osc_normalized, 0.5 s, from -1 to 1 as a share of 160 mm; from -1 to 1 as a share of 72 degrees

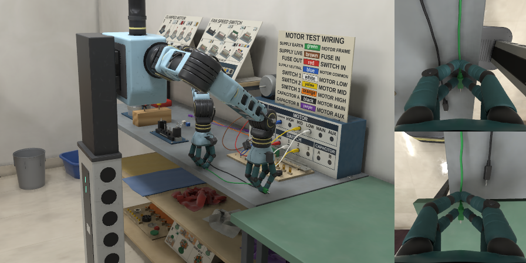R 287 -457 857, 0 0 -100, 100 6 0, 0, tips 18 -4 130, 19 6 130, -19 12 131, -19 -9 131. L 270 -96 816, 0 0 -100, -100 -4 0, 0, tips 18 3 132, 19 -6 132, -19 -10 130, -19 11 130. Base. Camera -537 -1624 1437, 44 86 -27, 89 -45 1

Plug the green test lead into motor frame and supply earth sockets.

[0.000, 0.000, 0.000, 0.000, 0.000, 0.000, 1.00, 0.000, 0.000, 0.000, 0.000, 0.000, 0.000, 0.000, 0.000, 0.000, 0.000, 0.000, 0.000, 0.001, -0.017, 0.180, 0.000, 0.000, 0.000, 0.99, 0.000, 0.000, 0.000, 0.000, 0.000, 0.000, 0.000, 0.000, 0.000, 0.000, 0.000, 0.000, 0.000, 0.000, 0.000]
